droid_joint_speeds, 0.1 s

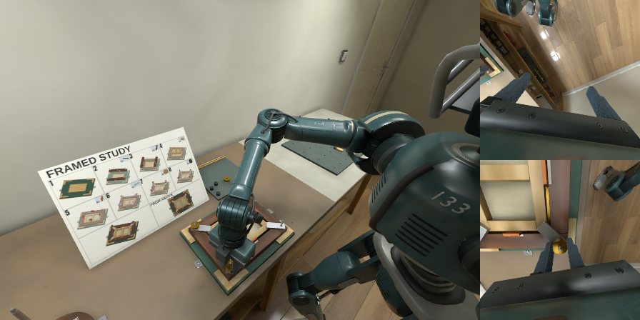R joints 91 14 -107 87 -88 74 -161, 464 -19 861, 0 0 -100, -80 60 0, 26. L joints -19 123 29 123 120 -79 44, 349 290 1057, 0 0 -100, 0 100 0, 110. Torso joints 377. Base. Camera 482 296 1432, -6 -82 -57, -100 3 6

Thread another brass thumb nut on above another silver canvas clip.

[0.06, -0.02, -0.08, 0.00, 0.06, -0.06, 1.05, 0.86, 0.01, 0.00, 0.00, 0.00, 0.01, -0.01, 0.00, 0.00, -0.003, 0.000, 0.000, 0.00]
